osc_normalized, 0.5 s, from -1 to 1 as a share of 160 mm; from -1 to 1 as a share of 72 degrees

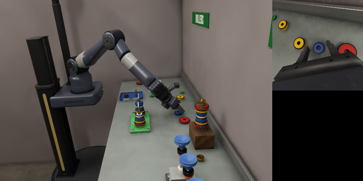R 653 -243 33, 54 36 -76, 56 -83 0, 61. Base. Camera 487 -1329 580, -5 93 -36, 100 2 -9

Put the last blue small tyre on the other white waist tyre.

[-0.003, -0.002, -0.080, 0.000, 0.000, 0.000, -0.12, 0.000, 0.000, 0.000]
